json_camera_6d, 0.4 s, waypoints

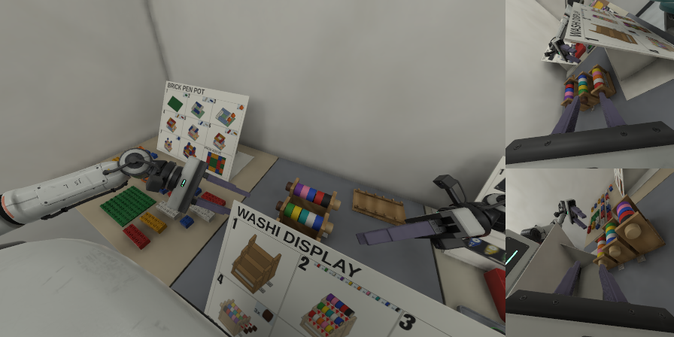R 261 160 385, -94 27 18, 28 37 89, 47. L -32 94 447, 88 40 24, -40 91 -8, 47. Base. Camera 514, 0 -77 -63
{"right": {"position": [0.261, 0.160, 0.385], "rotation": [-0.176, -0.888, 0.425, 0.277, 0.370, 0.887], "gripper": 0.047}, "left": {"position": [-0.032, 0.094, 0.447], "rotation": [0.254, 0.022, -0.967, -0.396, 0.915, -0.083], "gripper": 0.047}, "base": [0.000, 0.000, 0.000]}

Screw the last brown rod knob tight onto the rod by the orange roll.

{"done": true}
